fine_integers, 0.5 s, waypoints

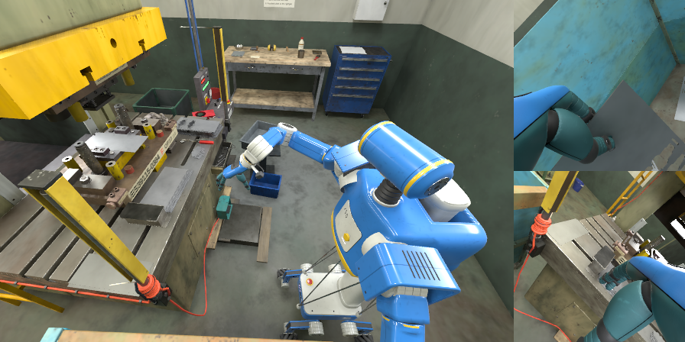R 562 -141 671, 0 0 -100, 100 0 0, 96, tips 15 -12 123, 21 106 124, 4 106 125. L 448 756 264, 1 5 -100, -32 -94 -5, 0, tips 17 -38 124, 21 -50 125, 2 -47 123. Base. Camera 462 444 1336, 1 -72 -70, -100 -1 0
56232,-14138,67097,22213,22202,-61,9600,1503,-1201,12308,2121,10563,12425,404,10632,12533,44767,75618,26353,-30452,5081,-70,0,1738,-3791,12379,2113,-4990,12520,248,-4721,12289,0,0,0

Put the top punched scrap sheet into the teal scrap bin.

56222,-14239,67085,22217,22206,-59,9600,1500,-1198,12309,2123,10560,12426,403,10630,12534,46698,74928,20197,-30407,4868,-75,56,1850,-6993,10778,1827,-2473,11104,465,-3978,11841,1,20,1
